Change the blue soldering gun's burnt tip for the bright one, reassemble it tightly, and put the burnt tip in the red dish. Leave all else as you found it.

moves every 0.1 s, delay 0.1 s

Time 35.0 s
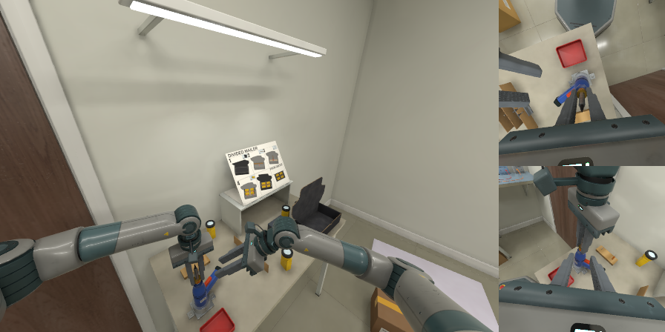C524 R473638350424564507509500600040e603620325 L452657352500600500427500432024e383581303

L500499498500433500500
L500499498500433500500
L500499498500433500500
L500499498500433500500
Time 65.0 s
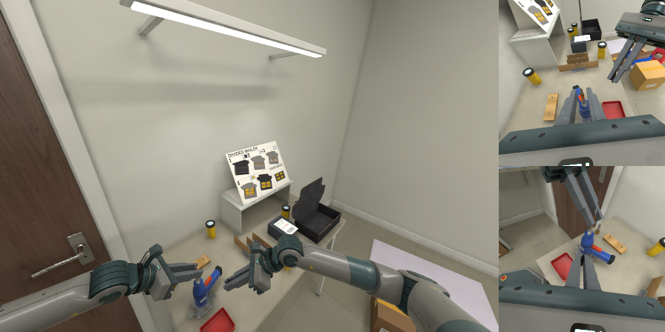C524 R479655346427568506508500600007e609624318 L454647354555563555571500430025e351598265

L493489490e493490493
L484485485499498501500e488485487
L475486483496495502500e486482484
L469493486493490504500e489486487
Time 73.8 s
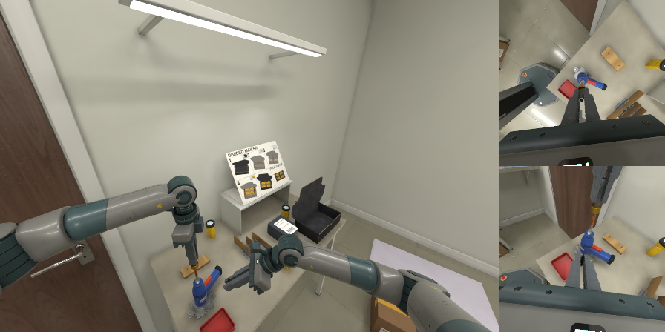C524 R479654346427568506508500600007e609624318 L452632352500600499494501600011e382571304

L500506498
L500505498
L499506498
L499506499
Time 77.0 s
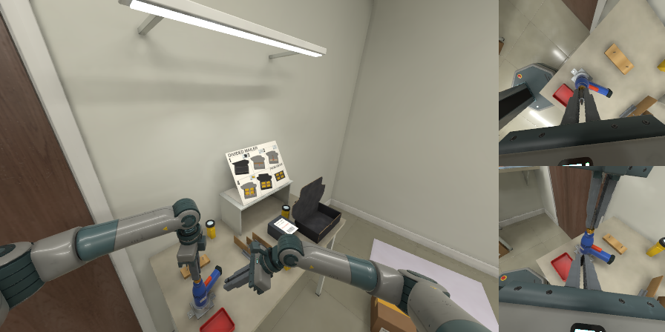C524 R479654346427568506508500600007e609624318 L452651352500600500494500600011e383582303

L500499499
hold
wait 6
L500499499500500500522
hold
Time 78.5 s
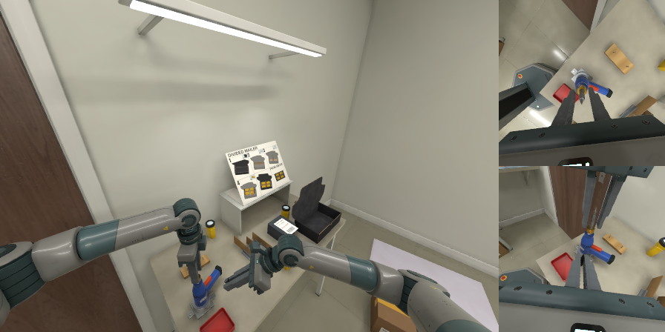C524 R479654346427568506508500600007e609624318 L452651352500600500494500600033e383582303

L500514498
L500513498
hold
L499503499
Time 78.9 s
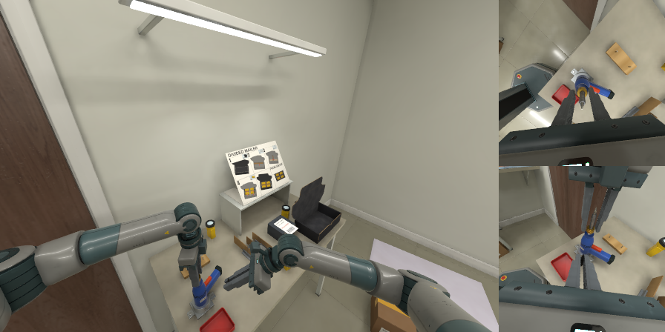C524 R479654346427568506508500600007e609624318 L453656352500600499494501600033e383585303

hold
L499499499500500500481
hold
hold
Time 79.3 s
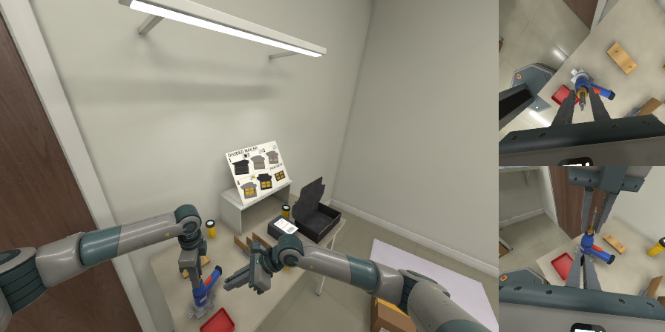C524 R479654346427568506508500600007e609624318 L452656352500600499494500600031e383585303

hold
hold
hold
L500499498500523500500
L500499498500546500500
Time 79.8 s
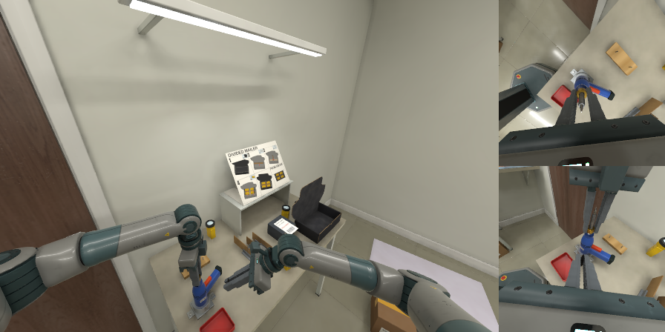C524 R479654346427568506508500600007e609624318 L452656352500600500495500600024e383585303

L500499498500563500500
L500499498500567500500
L500499498500568499500
L500499498500568499500
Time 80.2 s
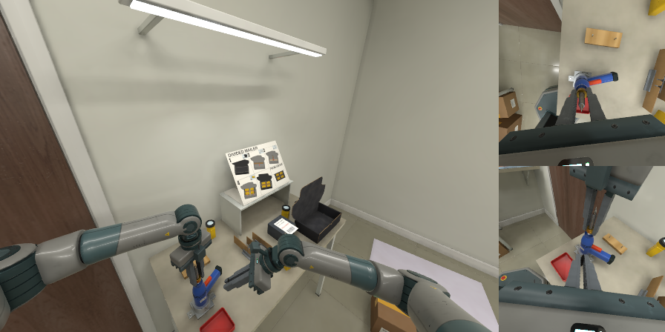C524 R479654346427568506508500600007e609624318 L452656352499600500570500572024e383582303

L500499498500569500500
L500499498500569500500e501492502
L500499498500569500500
L500499498500569500500
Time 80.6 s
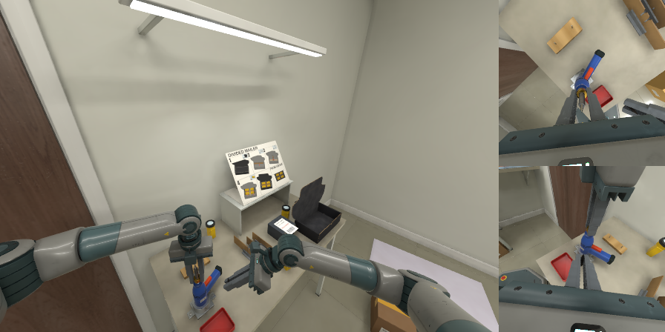C524 R479654346427568506508500600007e609624318 L452656352500600500600500497024e383579304

L500499498500569500500
L500499498500569500500
L501499498500568500500
L501499498500568500500
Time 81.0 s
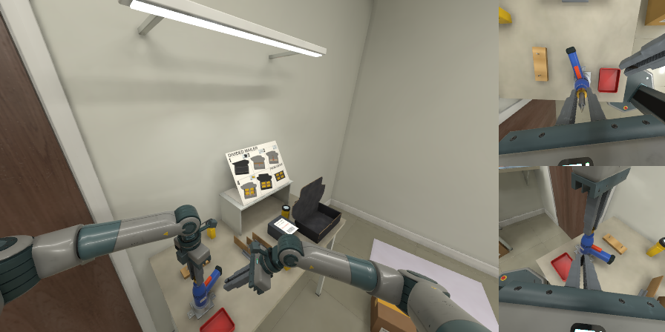C524 R479654346427568506508500600007e609624318 L452656352500600501565501424024e383577304

L501499498500569500500e503492503
L501499498500569500500
L501500498500569500500
L501500498500569500500
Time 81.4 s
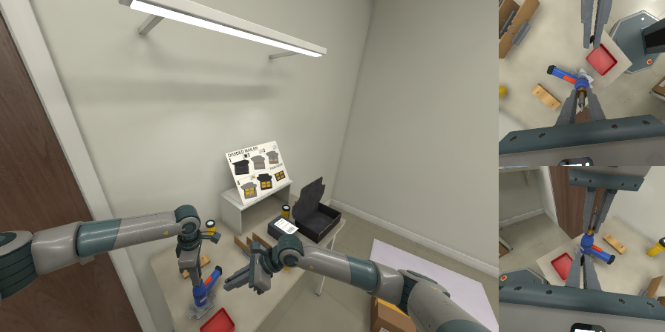C524 R479654346427568506508500600007e609624318 L452656352500600500488500401024e383574304

L501500498500569500500
L501500497500568500500
L501500497500568500500
L501500497500569500500
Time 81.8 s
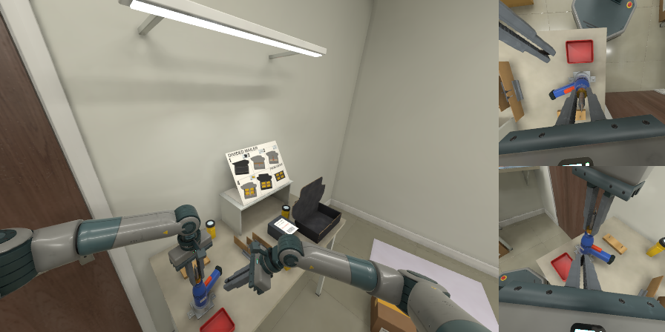C524 R479655346427568506508500600007e609624318 L452657352500600500419500441024e383573304

L501500497500569500500
L501500497500569500500
L501500497500569500500
L500500497500565500500e504495503
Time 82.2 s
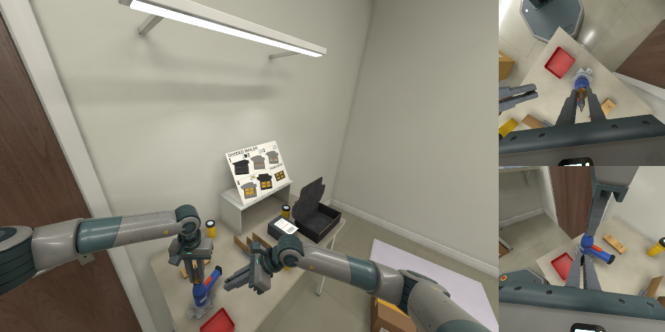C524 R479654346427568506508500600007e609624318 L452657352500600500401500510024e383572305

L500500497500546500500
hold
hold
hold
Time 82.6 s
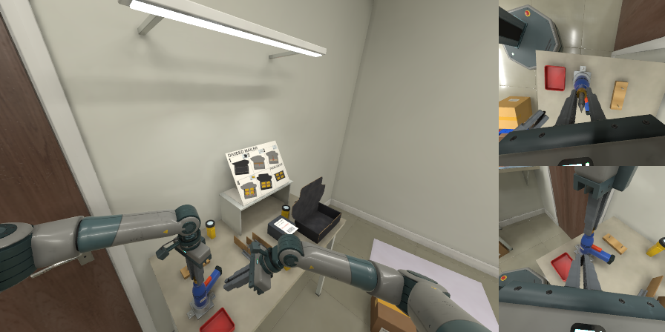C524 R479655346427568506508500600007e609624318 L452657352500600500418500557024e383570305

hold
L500499498500500500500
hold
hold
hold
L500499499500500500500
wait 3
L500499498500500500510
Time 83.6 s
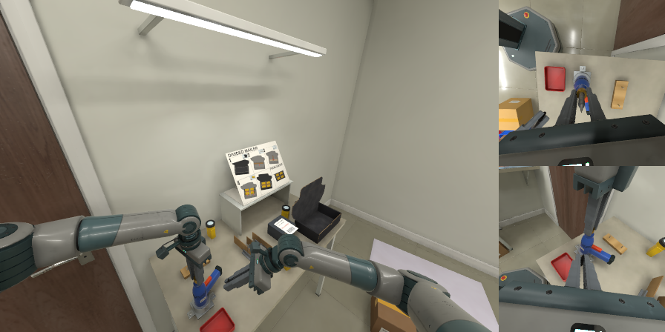C524 R479654346427568506508500600007e609624318 L452657352500600500419500558024e384571305

hold
hold
L499499499500485500500
L499499498500464500500
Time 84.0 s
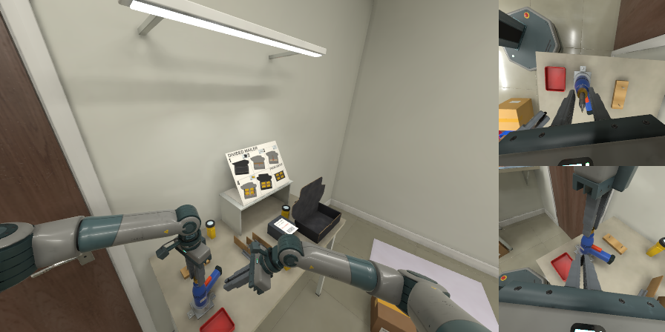C524 R479654346427568506508500600007e608624318 L452657352500600500417500555034e384571305

L499500498500445500500
L499500498500436500500
L499500499500433500500
L500499499500432500500
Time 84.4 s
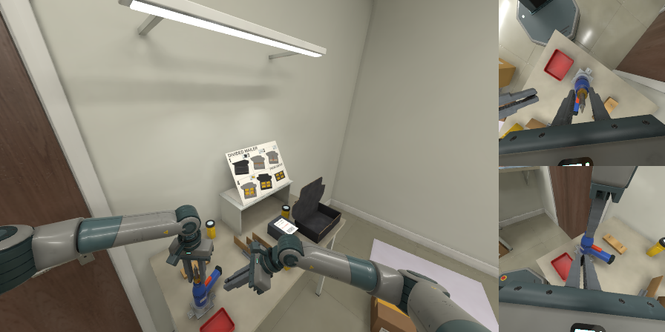C524 R479654346427568506508500600007e609624318 L452657352500600500401500488034e383572305

L500498499500431500500e502503501
L500498499500431500500
L499499499500431500500
L499499498500432500500
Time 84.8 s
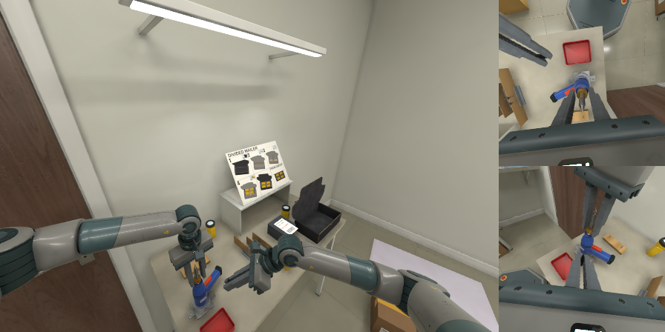C524 R479655346427568506508500600007e608624318 L452657352500600500442500418034e383573305

L499499498500432500500
L500499499501432500500
L500499499501431500500
L499499499500431500500e501505500
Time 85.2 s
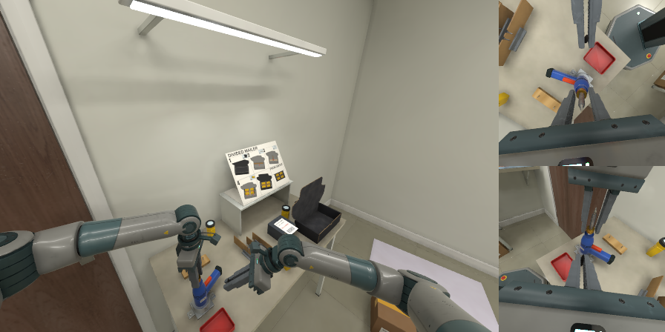C524 R479655346427568506508500600007e609624318 L452657352500600500521500402034e383576304

L499499499500431500500
L499499499500432500500
L500499499500432500500
L500499498500432500500
